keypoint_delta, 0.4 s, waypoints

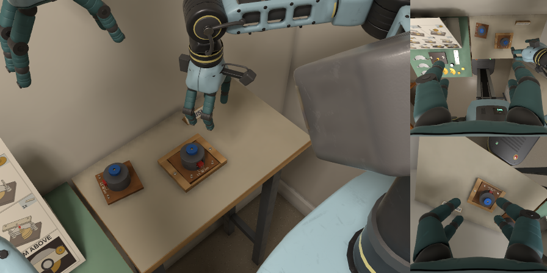R -15 590 543, 0 100 0, -39 0 -92, 60, tips 18 -38 131, 19 38 131, -19 37 131, -19 -38 131. L -193 319 408, 0 100 0, 78 0 62, 112, tips 19 66 131, 19 -66 131, -19 -66 131, -19 66 131. Base. Camera 765, -3 78 62, 100 4 0

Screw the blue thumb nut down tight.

done
